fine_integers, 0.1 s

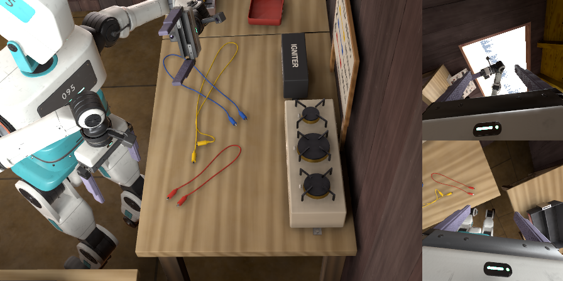R 422 -126 317, 0 0 -100, 0 -100 0, 128. L 397 163 457, 36 -88 31, -27 21 94, 128. Base. Camera 1108 -529 1430, -40 44 -80, 82 56 -10
42213,-12591,31732,-31405,-2,2,12800,39702,16328,45652,12669,1336,4830,12800,0,0,0

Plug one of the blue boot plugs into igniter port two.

42212,-12590,31741,-31412,0,-5,12800,37778,15777,40668,15143,-501,6000,12800,-15,3,5
